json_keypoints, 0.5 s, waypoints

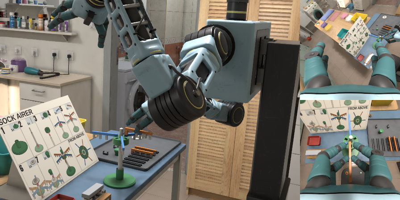R 354 59 227, 68 0 -73, -1 -100 0, 14, tips 19 -15 131, 19 15 131, -19 9 130, -19 -9 130. L 367 380 563, 68 -47 -56, -71 -62 -33, 112, tips 19 66 131, 19 -66 131, -19 -66 131, -19 66 131. Base. Camera -215 1207 614, 40 -89 -22, -91 -42 5
{"right": {"points": [272.2, 59.7, 314.7, 354.1, 76.4, 226.9, 353.9, 42.1, 226.9], "thumb": [18.6, -15.5, 131.2], "index": [18.6, 15.0, 131.2], "middle": [-18.6, 9.2, 129.7], "ring": [-18.6, -8.9, 129.5]}, "left": {"points": [285.3, 435.9, 630.8, 320.3, 338.6, 541.1, 413.4, 420.7, 585.0], "thumb": [18.6, 66.1, 131.0], "index": [18.6, -66.1, 131.0], "middle": [-18.6, -66.1, 131.0], "ring": [-18.6, 66.2, 131.0]}, "base": [0.0, 0.0, 0.000]}

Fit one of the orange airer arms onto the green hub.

{"right": {"points": [274.5, 52.2, 300.3, 355.4, 72.7, 212.4, 356.9, 38.3, 212.4], "thumb": [18.6, -15.9, 131.3], "index": [18.6, 14.7, 131.5], "middle": [-18.6, -2.5, 124.0], "ring": [-18.6, 2.7, 123.9]}, "left": {"points": [285.7, 435.4, 630.9, 320.7, 338.2, 541.1, 413.8, 420.3, 585.1]}}
